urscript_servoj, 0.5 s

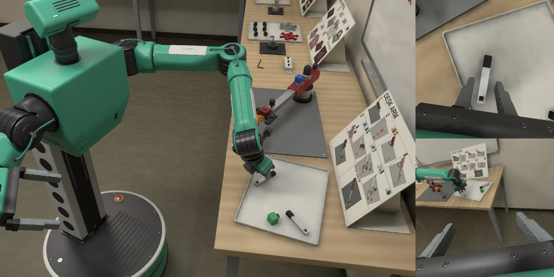R joints 4 60 50 126 -68 89 -3, 404 -416 348, 62 65 -44, 67 -73 -12, 110. L joints 94 23 -107 84 -106 92 130, 681 171 47, 17 41 -89, 92 -39 0, 36. Torso joints 546. Base. Camera 930 -722 938, -36 69 -63, 88 47 1
servoj([0.0767, 1.0414, 0.8800, 2.2034, -1.1929, 1.5497, -0.0566]) # right
rq_move(0) # right
servoj([1.6436, 0.3981, -1.8651, 1.4689, -1.8414, 1.6033, 2.2637]) # left
rq_move(171) # left
set_torso([0.546])
set_base([0.000, 0.000, 0.0000])

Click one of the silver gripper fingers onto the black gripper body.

servoj([0.0749, 1.0375, 0.8814, 2.2049, -1.1942, 1.5510, -0.0584]) # right
servoj([1.6145, 0.3904, -1.8946, 1.4509, -1.8617, 1.5606, 2.2735]) # left
set_torso([0.548])
set_base([0.000, 0.000, 0.0001])
